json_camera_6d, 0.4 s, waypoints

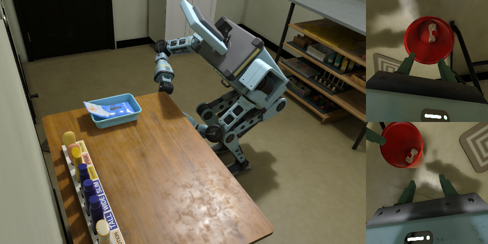R -167 -18 1965, -31 91 28, -83 -40 38, 60. L -160 125 1820, -21 76 61, -3 62 -78, 60. Base. Camera 1598, 7 -78 -62
{"right": {"position": [-0.167, -0.018, 1.965], "rotation": [-0.461, 0.117, -0.880, -0.833, -0.399, 0.384], "gripper": 0.060}, "left": {"position": [-0.160, 0.125, 1.820], "rotation": [0.977, 0.186, 0.109, -0.031, 0.621, -0.783], "gripper": 0.060}, "base": [0.000, 0.000, 0.000]}

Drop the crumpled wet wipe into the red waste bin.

{"done": true}
